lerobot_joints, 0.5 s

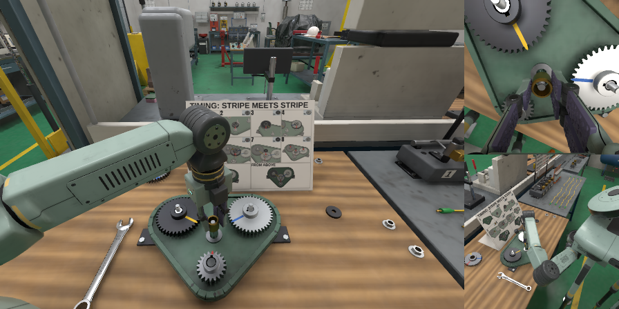R joints -94 108 67 130 61 95 -89, 524 132 84, 0 0 -100, 75 -67 0, 27. Torso joints 587. Base. Camera 242 19 484, 80 18 -57, 22 -98 0
{"j1.pos": -94.5, "j2.pos": 107.8, "j3.pos": 66.7, "j4.pos": 129.8, "j5.pos": 61.2, "j6.pos": 95.3, "j7.pos": -88.6, "grip.pos": 23, "t1.pos": 587.0, "forward.pos": 0.0, "left.pos": 0.0, "turn_left.pos": 0.0}

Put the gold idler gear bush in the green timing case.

{"j1.pos": -94.6, "j2.pos": 107.1, "j3.pos": 68.2, "j4.pos": 130.9, "j5.pos": 62.8, "j6.pos": 94.3, "j7.pos": -88.9, "grip.pos": 15, "t1.pos": 587.0, "forward.pos": 0.0, "left.pos": -0.1, "turn_left.pos": 0.0}
